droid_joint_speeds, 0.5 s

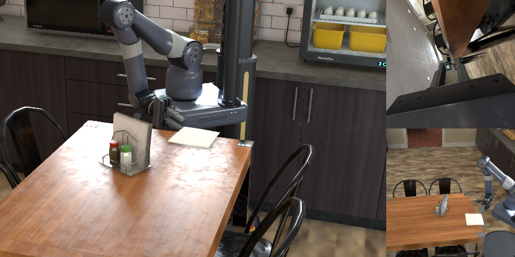R joints -18 63 128 92 82 -100, 201 277 12, -30 94 -14, 2 -14 -99, 26. Torso joints 446. Camera 1037 2112 846, -40 -83 -39, -91 42 3

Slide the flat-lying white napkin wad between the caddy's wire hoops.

[-0.26, 0.10, -0.06, 0.23, 0.13, -0.03, 0.77, 0.000]
